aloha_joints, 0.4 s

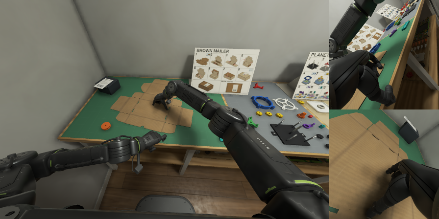R joints 70 4 -73 45 84 -55 -33, 632 53 11, -1 -2 -100, 40 92 -2, 62, tips 13 -11 103, 12 90 104, 5 37 63, -8 34 56, -17 33 50. L joints 38 54 -74 140 15 -47 43, 363 36 31, 22 -26 -94, -60 72 -34, 26, tips 13 -12 91, 14 -65 91, 5 -36 62, -8 -34 56, -18 -32 50. Torso joints 656. Base. Head 2 47. Camera 133 4 526, 68 2 -73, 4 -100 0
[0.663, 0.947, -1.284, 2.448, 0.271, -0.817, 0.750, 0.33, 0.013, -0.012, 0.091, 0.014, -0.065, 0.091, 0.005, -0.036, 0.062, -0.008, -0.034, 0.056, -0.018, -0.032, 0.050, 1.224, 0.063, -1.270, 0.790, 1.463, -0.965, -0.583, 0.76, 0.013, -0.011, 0.103, 0.012, 0.090, 0.104, 0.005, 0.037, 0.063, -0.008, 0.034, 0.056, -0.017, 0.033, 0.050, 0.656, 0.000, 0.000, 0.000, 0.036, 0.822]

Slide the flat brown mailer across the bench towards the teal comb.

[0.666, 0.946, -1.284, 2.447, 0.275, -0.817, 0.749, 0.31, 0.013, -0.014, 0.090, 0.013, -0.065, 0.091, 0.006, -0.036, 0.062, -0.008, -0.034, 0.056, -0.018, -0.032, 0.050, 1.164, 0.260, -1.277, 1.106, 1.449, -0.997, -0.547, 0.76, 0.013, -0.010, 0.103, 0.013, 0.088, 0.104, 0.005, 0.037, 0.063, -0.008, 0.034, 0.056, -0.018, 0.033, 0.050, 0.656, 0.000, 0.000, 0.000, 0.035, 0.822]
